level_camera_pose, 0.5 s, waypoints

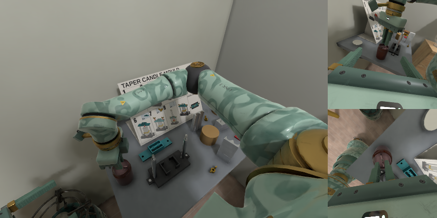R -150 424 219, 1 100 0, -10 0 99, 14. L -259 385 100, 58 22 78, 80 -1 -60, 110. Base. Head -39 40. Camera 534, 0 65 76, 100 0 0
R463606305501600500490500599014 L435596275558522578580499440110 B500500500 E500500

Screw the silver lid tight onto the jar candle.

R453605322500600499447501585067
